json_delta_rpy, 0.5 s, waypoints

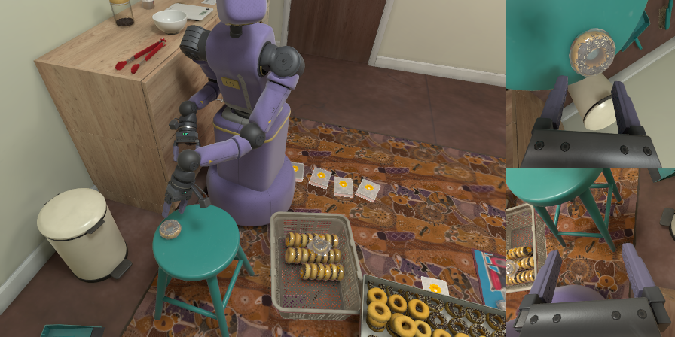R 326 -104 482, 71 35 -62, 34 -93 -13, 68. L 539 -8 478, 42 -15 -89, 84 -31 45, 49. Camera 978 451 1252, -65 -29 -70, -43 90 2

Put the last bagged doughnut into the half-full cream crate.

{"right": {"position": {"x": 0.0, "y": 0.1, "z": 0.0}}, "left": {"position": {"x": 5.4, "y": 7.5, "z": -42.1}, "rotation": {"roll": -0.4, "pitch": -0.1, "yaw": 0.0}, "grip": 0.59}}
